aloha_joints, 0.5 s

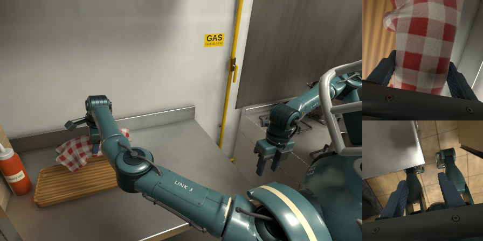R joints 114 15 -93 120 -68 81 -76, 285 5 126, 1 0 -100, -2 -100 0, 49. L joints 98 45 -93 38 -98 75 -94, 647 532 123, 35 20 -91, 93 0 36, 73. Torso joints 371. Base. Camera -104 479 646, 79 -32 -53, -37 -93 2
[1.717, 0.785, -1.622, 0.664, -1.714, 1.302, -1.644, 0.67, 1.997, 0.265, -1.626, 2.090, -1.191, 1.422, -1.333, 0.45, 0.371, 0.000, 0.000, 0.000]

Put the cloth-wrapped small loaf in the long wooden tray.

[1.651, 0.813, -1.625, 0.679, -1.705, 1.268, -1.651, 0.65, 1.997, 0.266, -1.626, 2.091, -1.192, 1.421, -1.332, 0.45, 0.371, 0.000, 0.000, 0.000]
